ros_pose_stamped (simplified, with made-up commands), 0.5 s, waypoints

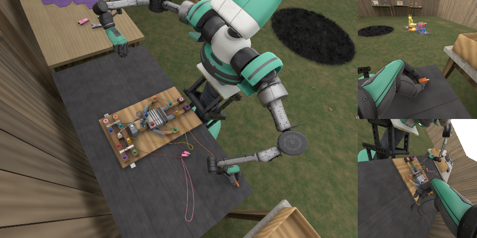R 454 -345 224, 19 8 -98, -39 92 0, 11, tips 22 31 124, 21 63 126, 5 50 120, -9 33 67, -20 34 60. L 255 524 3, -2 61 -79, 100 2 -1, 1, tips 23 -35 123, 21 -59 127, 5 -43 115, -9 -33 67, -20 -34 60. Base. Camera 671 409 928, -34 -33 -88, -83 55 12
right_pose: {position: {x: 0.4541, y: -0.3451, z: 0.2239}, orientation: {x: -0.197, y: 0.975, z: 0.022, w: 0.101}}
right_gripper: {position: 0.0110}
right_thumb: {thumb_x: 0.0221, thumb_y: 0.0308, thumb_z: 0.1245}
right_index: {index_x: 0.0211, index_y: 0.0633, index_z: 0.1258}
right_middle: {middle_x: 0.0048, middle_y: 0.0504, middle_z: 0.1199}
right_ring: {ring_x: -0.0091, ring_y: 0.0326, ring_z: 0.0669}
right_little: {little_x: -0.0197, little_y: 0.0341, little_z: 0.0601}
left_pose: {position: {x: 0.2547, y: 0.5241, z: 0.0034}, orientation: {x: -0.661, y: -0.676, z: -0.225, w: 0.234}}
left_gripper: {position: 0.0011}
left_thumb: {thumb_x: 0.0228, thumb_y: -0.0350, thumb_z: 0.1234}
left_index: {index_x: 0.0211, index_y: -0.0587, index_z: 0.1267}
left_middle: {middle_x: 0.0050, middle_y: -0.0435, middle_z: 0.1154}
left_ring: {ring_x: -0.0089, ring_y: -0.0329, ring_z: 0.0669}
left_little: {little_x: -0.0197, little_y: -0.0345, little_z: 0.0602}
base: {forward: 0.0000, left: 0.0000, turn_left: 0.000}

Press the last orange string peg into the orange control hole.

right_pose: {position: {x: 0.4545, y: -0.3449, z: 0.2247}, orientation: {x: -0.200, y: 0.974, z: 0.023, w: 0.102}}
right_gripper: {position: 0.0113}
right_thumb: {thumb_x: 0.0220, thumb_y: 0.0309, thumb_z: 0.1245}
right_middle: {middle_x: 0.0047, middle_y: 0.0502, middle_z: 0.1203}
right_ring: {ring_x: -0.0094, ring_y: 0.0325, ring_z: 0.0668}
right_little: {little_x: -0.0191, little_y: 0.0342, little_z: 0.0602}
left_pose: {position: {x: 0.2661, y: 0.4687, z: 0.1134}, orientation: {x: -0.556, y: -0.813, z: -0.096, w: 0.142}}
left_gripper: {position: 0.0007}
left_thumb: {thumb_x: 0.0196, thumb_y: -0.0382, thumb_z: 0.1249}
left_index: {index_x: 0.0206, index_y: -0.0520, index_z: 0.1247}
left_middle: {middle_x: 0.0049, middle_y: -0.0444, middle_z: 0.1165}
left_ring: {ring_x: -0.0088, ring_y: -0.0329, ring_z: 0.0675}
left_little: {little_x: -0.0191, little_y: -0.0345, little_z: 0.0602}
base: {forward: 0.0000, left: -0.0001, turn_left: 0.000}
